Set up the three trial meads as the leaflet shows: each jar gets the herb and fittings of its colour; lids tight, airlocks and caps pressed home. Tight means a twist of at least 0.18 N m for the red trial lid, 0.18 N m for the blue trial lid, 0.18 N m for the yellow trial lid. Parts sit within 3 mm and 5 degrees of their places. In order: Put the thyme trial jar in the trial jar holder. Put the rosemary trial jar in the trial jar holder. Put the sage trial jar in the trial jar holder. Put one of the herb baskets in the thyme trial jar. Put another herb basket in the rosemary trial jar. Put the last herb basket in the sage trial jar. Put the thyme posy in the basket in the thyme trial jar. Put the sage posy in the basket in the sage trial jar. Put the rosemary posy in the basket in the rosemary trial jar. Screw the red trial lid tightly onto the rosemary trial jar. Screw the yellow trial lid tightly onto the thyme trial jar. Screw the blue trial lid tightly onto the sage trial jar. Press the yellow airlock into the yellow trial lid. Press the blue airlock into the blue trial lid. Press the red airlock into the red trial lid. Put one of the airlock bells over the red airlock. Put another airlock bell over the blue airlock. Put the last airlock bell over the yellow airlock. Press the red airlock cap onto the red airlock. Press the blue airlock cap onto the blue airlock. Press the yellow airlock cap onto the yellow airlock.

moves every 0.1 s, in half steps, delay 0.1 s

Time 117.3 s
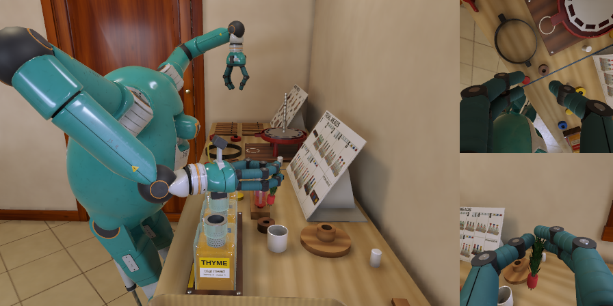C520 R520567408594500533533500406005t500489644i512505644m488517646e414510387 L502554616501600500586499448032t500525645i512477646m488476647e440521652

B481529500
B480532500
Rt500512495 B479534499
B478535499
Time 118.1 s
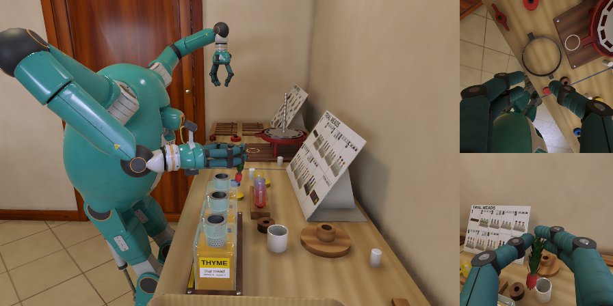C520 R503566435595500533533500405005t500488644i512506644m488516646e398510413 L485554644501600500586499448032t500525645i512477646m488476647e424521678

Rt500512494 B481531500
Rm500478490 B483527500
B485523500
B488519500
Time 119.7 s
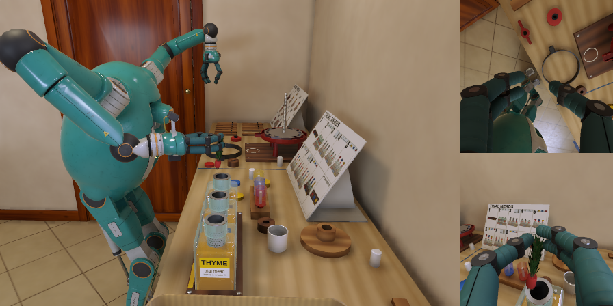C520 R491567456595500533533498405007t500488645i512508645m488516646e386510434 L473554664501600500586499448032t500525645i512477646m488476647e412521699

R512562502483500493500
R504588501
R500582498
R500558498
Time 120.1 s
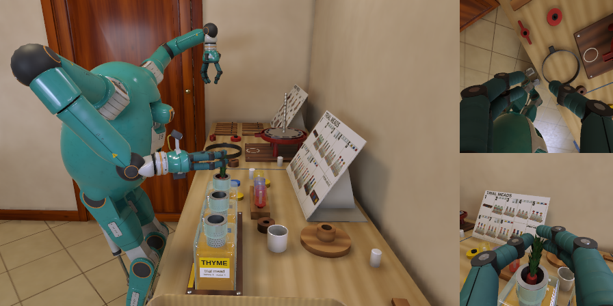C520 R492581456595500533532487406007t500488645i512508645m488516646e395517429 L473554664501600500586499448032t500525645i512477646m488476647e412521699

R500536500
R500522502
hold
hold
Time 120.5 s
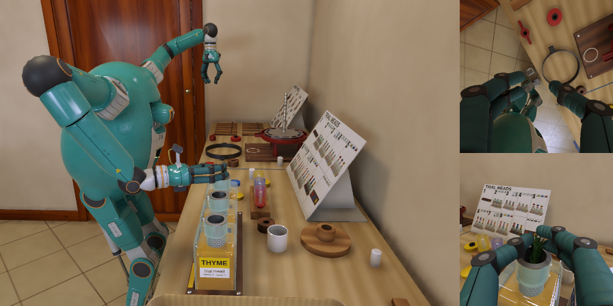C520 R492588456595499532532487406007t500488645i512508645m488516646e401523426 L473554664501600500586499448032t500525645i512477646m488476647e412521699

R500500500
hold
Rt500509496i500501500m500483493 L502500500500498500500t500504500i500495500m500496500
Rt500503499i500501500m500494498 L509498506500488500500t500513500i500486500m500487500
Rt500499500m500501500 L520504512500478500500t500520500i500479500m500479500
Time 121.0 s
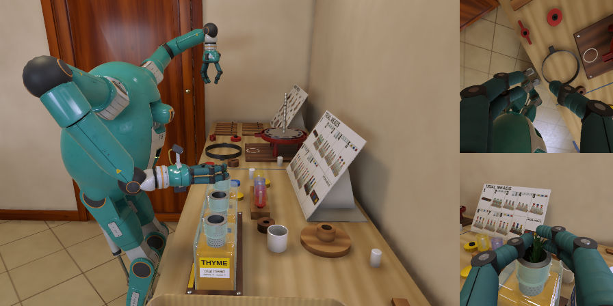C520 R492588456595500532532487406007t500487645i512508645m488516646e401523426 L473554664501600500586499450035t500527645i512475646m488474647e412521699

Rt500498500i500503500m500502500 L533534519500466500500t500517500
Rt500497500i500504501m500503500 L544568525500456500500
Rt500496500i500505501m500504500 L547584528500454500500
R500496500502500500500t500491500i500512501m500509500 L547588528500454500500
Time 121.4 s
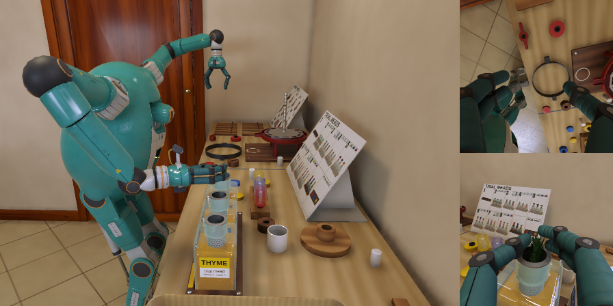C520 R492588456595500532532487406014t500484645i512511645m488519646e401523426 L482566670500600500598500480073t500545645i512456646m488455647e415521698

R500472500513500505500i500512501m500506500 L547588528500454500500
R500442500523500509500t500494500m500502500 L545588528500454498500
R498414500517500506500t500497500 L545588528500454498500
R498396502i500503500m500499500 L545588528500452498500
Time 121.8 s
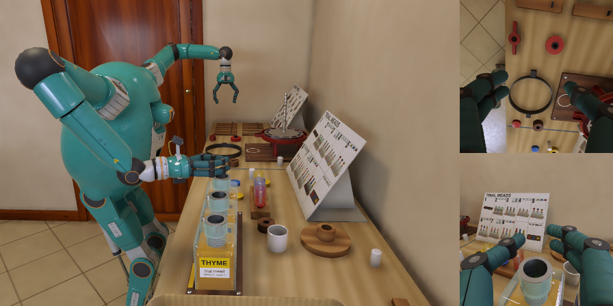C520 R492577456595500532532499405030t500476645i512522646m488524647e394516430 L493585676500600500599500514074t500546645i512455646m488455647e422521697

R500390502e425450540 L544588525500452498500
R500394500500500502500e426458542 L542586523500456500500e547504487
R500416500498508512500 L535572519500464500500
R498440500494516521500 L527554516500470498500
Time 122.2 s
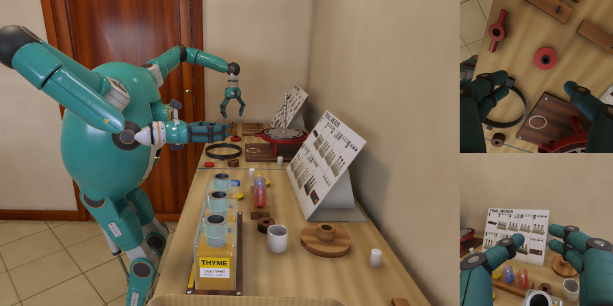C520 R493555456595504530530500405031t500475645i512524646m488524646e378506439 L502603681499600500589501546074t500546645i512455646m488455647e432523695

R497452504493518525500e443476542 L520550512500474498500
R500458500495518524500e437518518 L516542509500478498500
R498470498496516520500e444554495 L509528504500486500500
R494488507498506518500e459570480 L502516500500492500500
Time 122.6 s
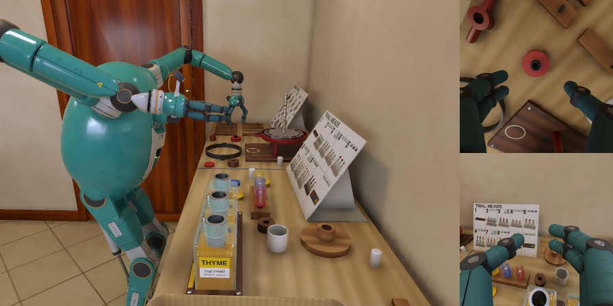C520 R493547456596522517517500402031t500475645i512524646m488524646e366508443 L505612683499600500581500559074t500546645i512455646m488455647e438525693

R494490507500506518500e475578473 L502512500500494498500
R501486496499512514500e492558478 L502512502500496500500
R501484494497514514500e502524488 L502514500500496500500
R500484500497512516500e507500495 L502512500500494500500
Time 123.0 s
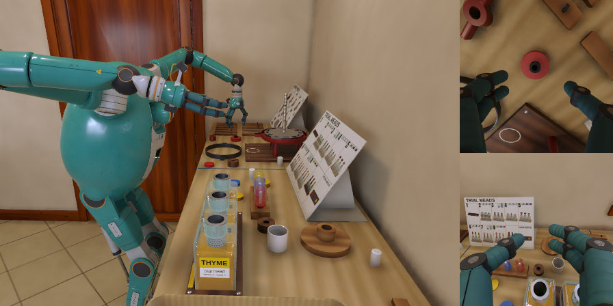C520 R492544456594533510511500401031t500475645i512524646m488524646e363520439 L505615683500600500578500562074t500546645i512455646m488455647e439525693

R498482502497510514500 L500512500500494500500
R498486502499510514500 L500514502500494500500
R487492502500518529500 L502508500
R467502502502532549500
